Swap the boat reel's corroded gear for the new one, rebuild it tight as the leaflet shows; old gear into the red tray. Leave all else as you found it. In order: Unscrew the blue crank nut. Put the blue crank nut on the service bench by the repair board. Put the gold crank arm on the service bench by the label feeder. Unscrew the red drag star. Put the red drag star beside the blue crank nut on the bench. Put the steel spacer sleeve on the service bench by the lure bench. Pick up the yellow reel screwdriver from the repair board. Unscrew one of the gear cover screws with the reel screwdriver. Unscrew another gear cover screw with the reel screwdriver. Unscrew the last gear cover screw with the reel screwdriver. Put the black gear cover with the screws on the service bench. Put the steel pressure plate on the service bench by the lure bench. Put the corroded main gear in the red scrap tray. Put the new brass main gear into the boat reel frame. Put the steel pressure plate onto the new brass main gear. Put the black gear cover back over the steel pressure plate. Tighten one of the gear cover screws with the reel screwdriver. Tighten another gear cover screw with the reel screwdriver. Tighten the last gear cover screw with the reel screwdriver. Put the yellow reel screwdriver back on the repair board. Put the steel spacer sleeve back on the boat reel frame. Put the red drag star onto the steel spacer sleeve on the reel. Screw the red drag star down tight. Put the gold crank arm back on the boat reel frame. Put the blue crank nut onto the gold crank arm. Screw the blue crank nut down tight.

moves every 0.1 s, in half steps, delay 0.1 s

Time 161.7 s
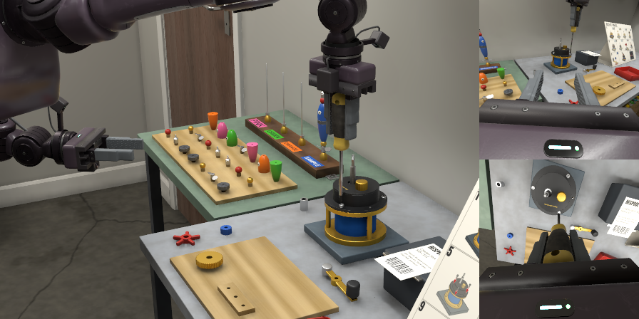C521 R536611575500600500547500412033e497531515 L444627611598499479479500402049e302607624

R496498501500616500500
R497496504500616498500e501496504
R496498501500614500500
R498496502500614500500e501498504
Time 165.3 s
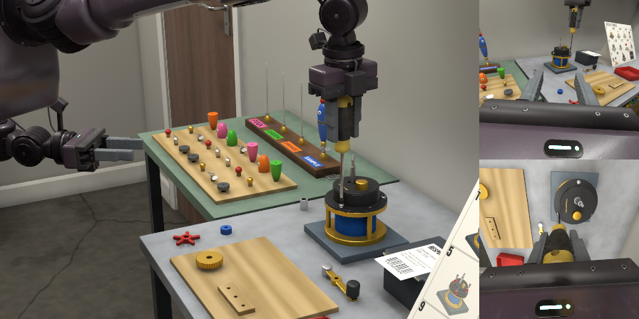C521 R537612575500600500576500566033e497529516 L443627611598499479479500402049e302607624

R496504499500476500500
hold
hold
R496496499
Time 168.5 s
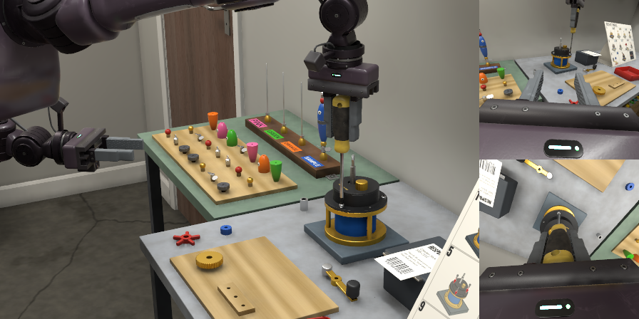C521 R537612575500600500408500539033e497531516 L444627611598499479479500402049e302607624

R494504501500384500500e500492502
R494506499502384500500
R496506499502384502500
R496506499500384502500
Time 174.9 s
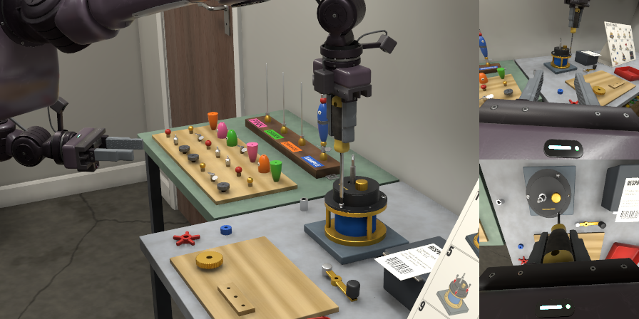C521 R537612575500600500562500421033e497529515 L443627611598499479479500402049e302607624

R498506498500386502500
R498506498500384500500
R498506498500384500500
R498506498500386502500
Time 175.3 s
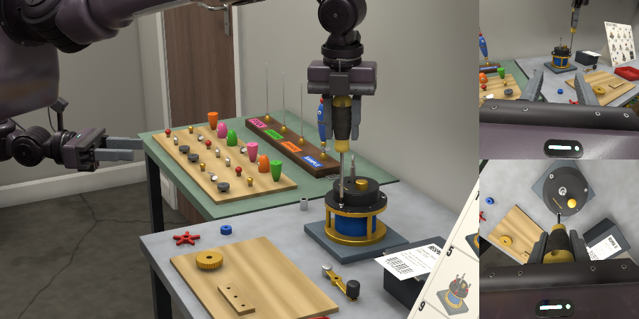C521 R537612575501600500600499497033e496529515 L443627611598499479479500402049e302607624

R498506500500392502500
R498506500500432500500
hold
hold
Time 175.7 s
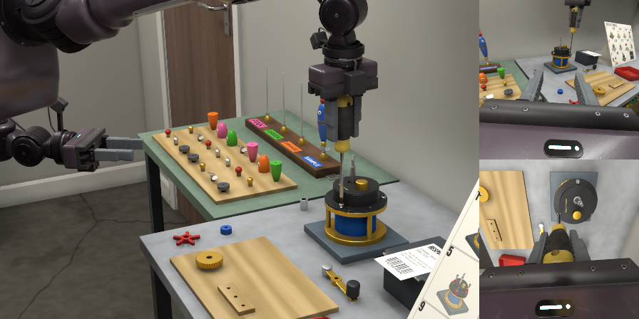C521 R537612575500600500588500547033e497528516 L443627611598499479479500402049e302607624

R496506497500500500500
hold
R496504499
R496500499
R496494499
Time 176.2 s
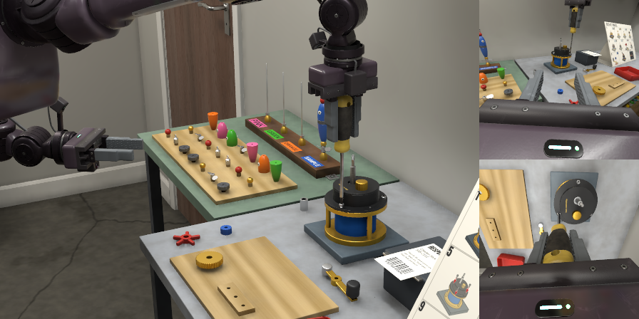C521 R537612575500600500588500547033e496529515 L443627611598499479479500402049e302607624

R496484499
R496478499500504500500
R496484497500516500500
R501492494500534500500
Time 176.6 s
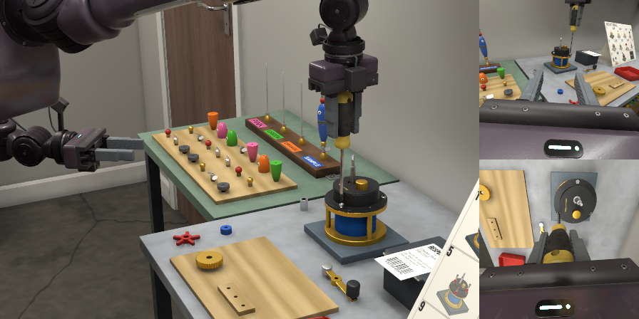C521 R537609574500600500589500545033e496528515 L444627611598499479479500402049e302607624

R506496489500562500500
R509496487500586500500e500500500
R509496485500598500500e498494500
R510494488500604498500e500496502
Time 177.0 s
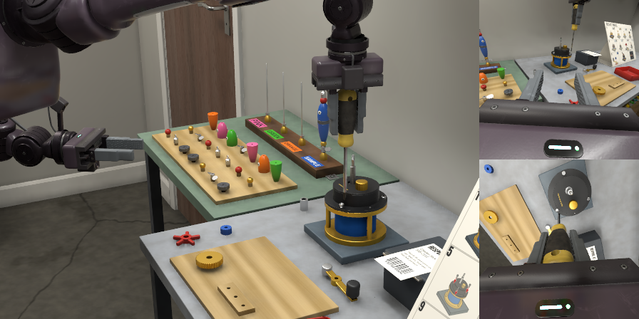C521 R539609573500600500600500503033e496529514 L444627611598499479479500402049e302607624

R514496490500608498500e503500507
R518498493500606500500e506502511
R519498498500606500500e507498516
R518498499498608500500
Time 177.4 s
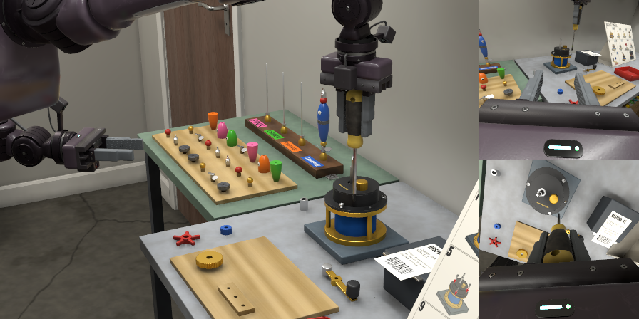C521 R543608570500600500565500424033e497529516 L443627611598499479479500402049e302607624

R518496501500606498500
R518496501500606498500
R520498504500608500500
R519498508500608500500e509494528
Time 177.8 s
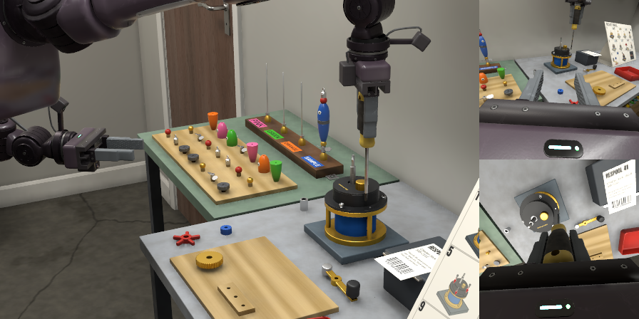C521 R547608571500600500499500400033e498529518 L444627611598499479479500402049e302607624

R517498509500606498500e508496524
R514496511500606498500e508498524
R512496512500606500500e509500528
R513496515500608500500e509502528
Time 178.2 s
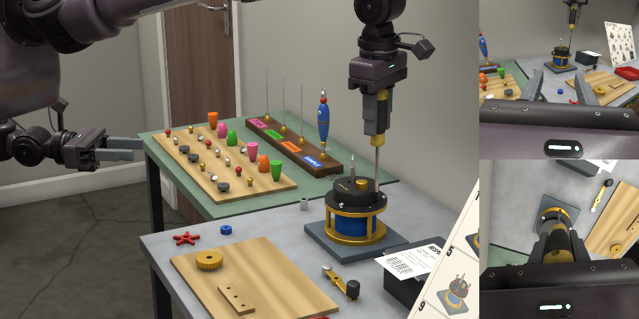C521 R552608573500600500420500440033e500529524 L444627611598499479479500402049e302607624

R511498516500608500500e509502528
R509498516500608500500e507502526
R509498518500606498500e507504526
R507498518500606498500e506504523
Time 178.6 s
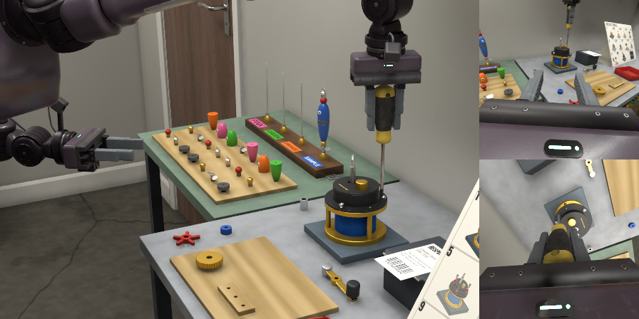C521 R555608576500600500400500507033e501529528 L444627611598499479479500402049e302607624

R504498519500608500500e505502527
R502500521500606500500e505502527
R500502520500600500500e505504525
R499504516502590500500e504504519
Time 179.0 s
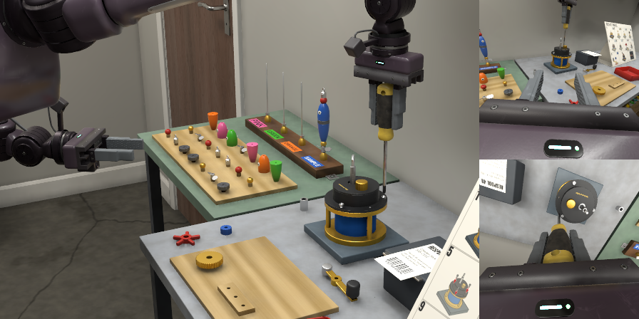C521 R557609581500600500444500583033e502530534 L444627611598499479479500402049e302607624

R498504512502562498500e504506511
R497502506500536498500
R496500501500516500500
hold
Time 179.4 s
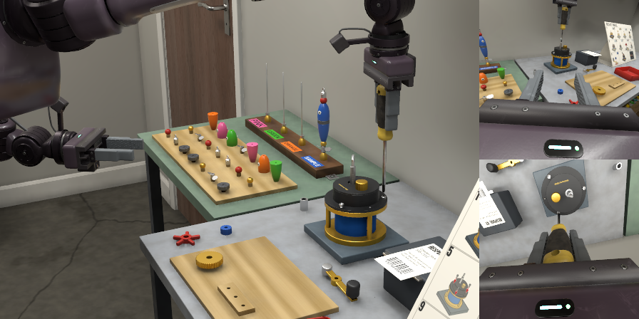C521 R557610583500600500482500598033e503531535 L444627611598499479479500402049e302607624

R498496502500500500500
hold
R496496499
hold
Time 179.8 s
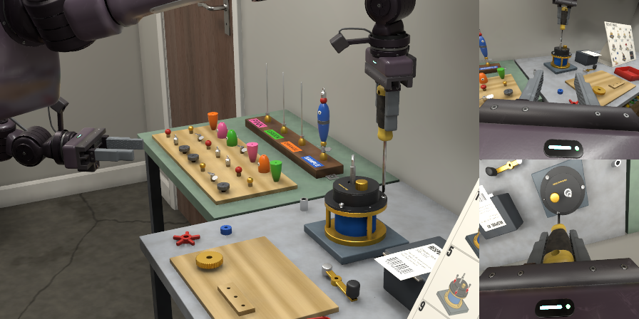C521 R557610583500600500483500599033e503531535 L444627611598499479479500402049e302607624

R496500497
R496504499500502500500
R496506499
R498506500
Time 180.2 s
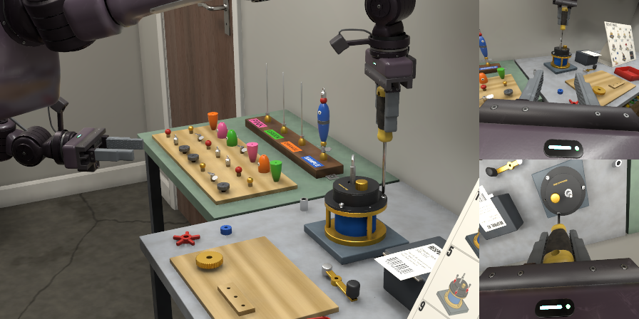C521 R557611583500600500483500599033e503531535 L444627611598499479479500402049e302607624

R496504499
R496504499
R496506499
R496506499500492500500
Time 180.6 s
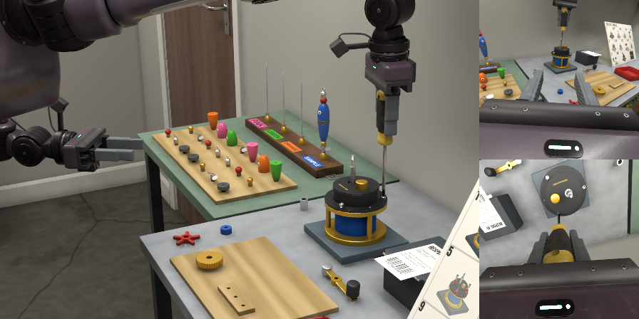C521 R557612583500600500484500599033e503532535 L444627611598499479479500402049e302607624

R496506501500452500500
R496506501500408500500
R496506501500388502500e498488510
R496506501500384502500
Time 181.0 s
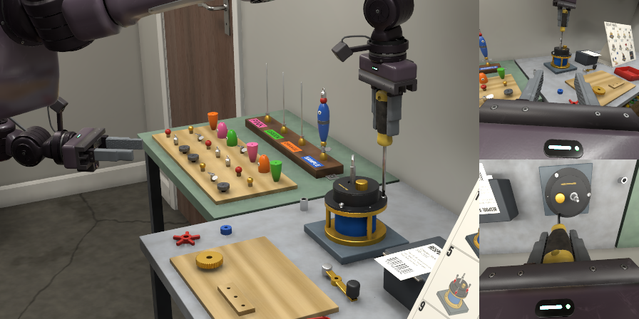C521 R557613583500600500442500581033e503530536 L443627611598499479479500402049e302607624

R494506501500384500500
R494506501500384500500
R494506499502384502500e497486506
R494506499502384502500
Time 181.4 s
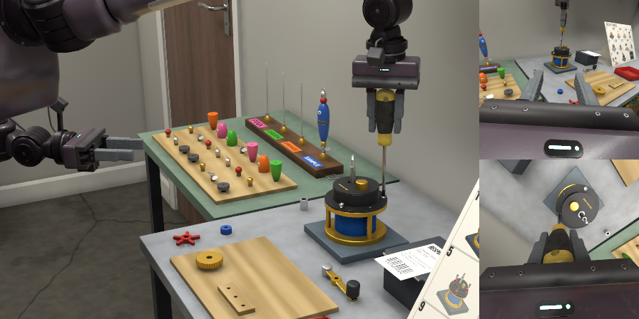C521 R557613584501600500402501519033e502529536 L443627611598499479479500402049e302607624

R494506499500384500500
R494506499500384500500
R494506497502384502500e500504498
R494506497502384502500
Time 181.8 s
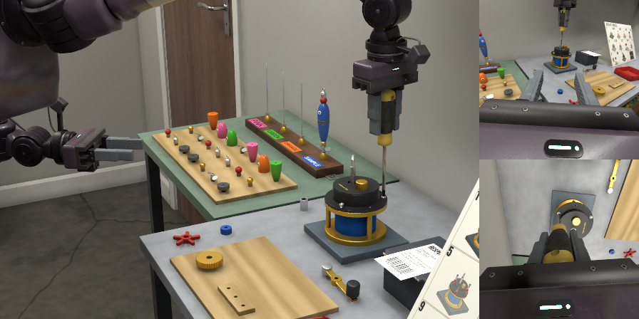C521 R557613583500600500430500429033e501526536 L443627611598499479479500402049e302607624

R494506497502384502500e502506498
R494506497500384502500
R494506497500386502500e502506500
R496506497500384502500
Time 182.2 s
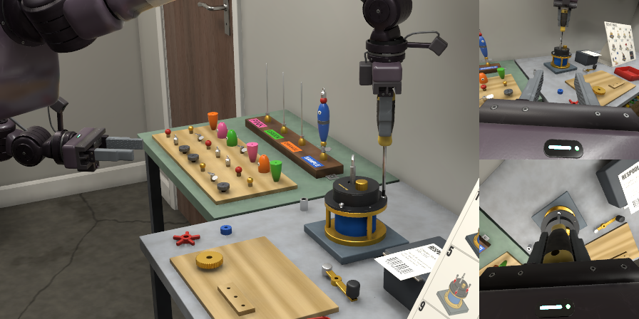C521 R557612583500600500509500400033e502526536 L443627611598499479479500402049e302607624

R496506497502384502500e502508500
R496506497502386502500
R496506497500384502500e502506502
R496508497500384502500
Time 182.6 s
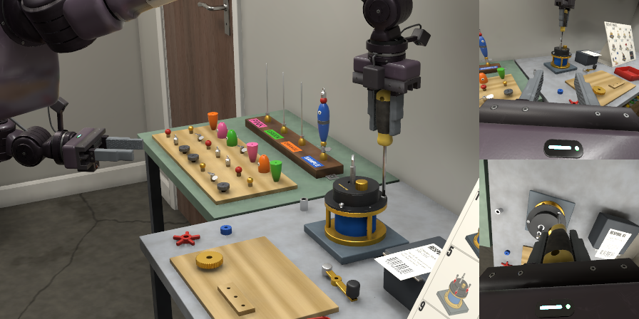C521 R557612583500600500582500442033e502526536 L443627611598499479479500402049e302607624

R498508498500386502500e502506502
R498508498500384502500e501506504
R498508498500384502500e500498508
R498508500500392502500e498490510
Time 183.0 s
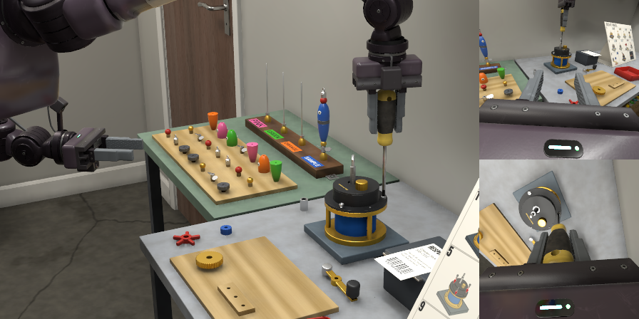C521 R557612583500600500597500525033e501526536 L443627611598499479479500402049e302607624

R496508499500432502500
hold
R496508497
R496508497500498500500
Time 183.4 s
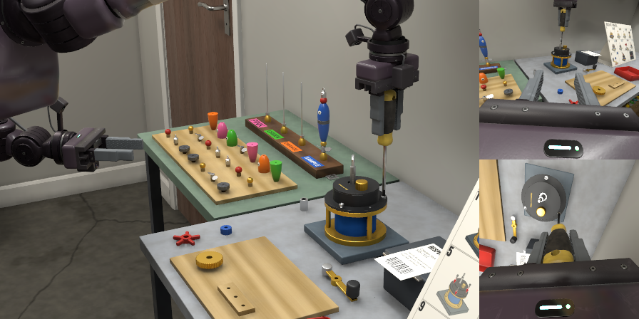C521 R557612583500600500579500561033e501524537 L443627611598499479479500402049e302607624

hold
hold
R496498497
R496490497500508502500
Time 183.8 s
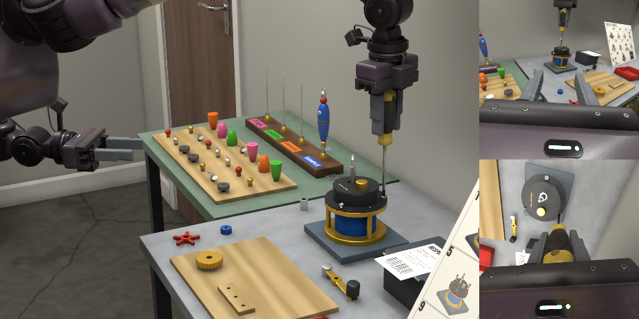C521 R557612583501600500579500562033e501524537 L443627611598499479479500402049e302607624

R496488497500548502500
R494490499500592500500
R492496498500612498500
R492498498500614498500
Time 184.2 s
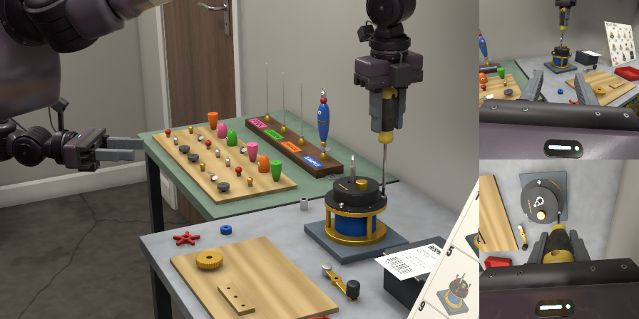C521 R557611583500600500598500519033e502526536 L444627611598499479479500402049e302607624

R494498499500614500500
R496496499500614500500
R496498501500614500500e502508502
R496498501500614498500
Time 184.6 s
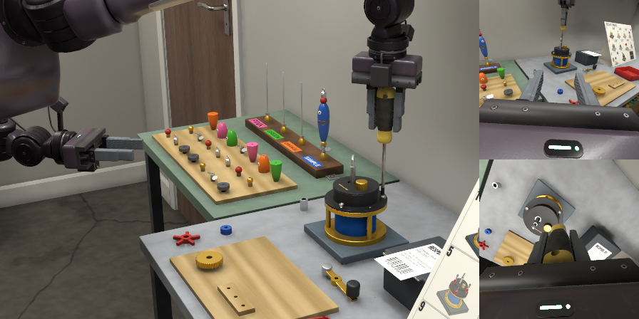C521 R557611582500600500578500438033e502529534 L444627611598499479479500402049e302607624

R493496503500614498500
R494498501500614500500
R496498501500614500500
R498498502500616500500e502502509
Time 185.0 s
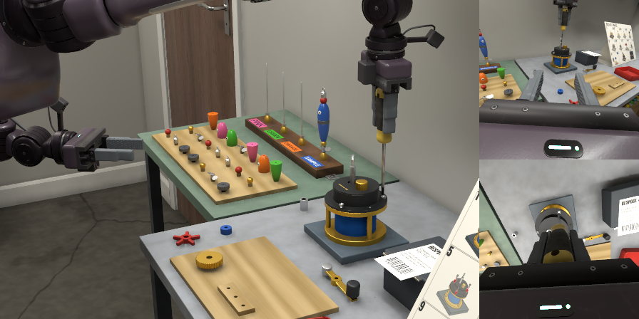C521 R556611583500600500514500401033e503532534 L444627611598499479479500402049e302607624

R498498502500616500500
R497496504500614500500e500498508
R496498501500614500500
R498496502500614500500e500498508
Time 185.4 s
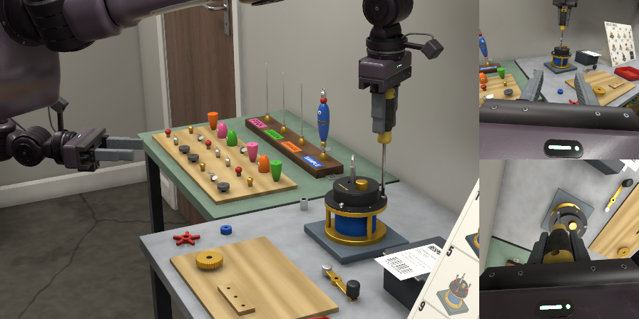C521 R556611583500600500433500426033e503532534 L444627611598499479479500402049e302607624

R498498500500616500500
R500496502500614500500e500498508
R498498500500614500500
R498496500500614500500e500496508
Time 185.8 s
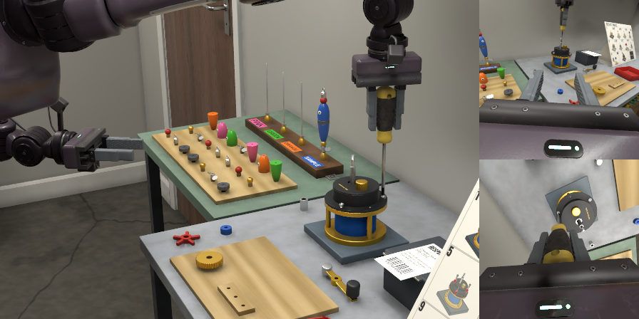C521 R557611583500600500401500514033e503532535 L444627611598499479479500402049e302607624

R498498498500616500500
R498498500500608498500e501502504
R498504498500566500500
R498504500500514500500
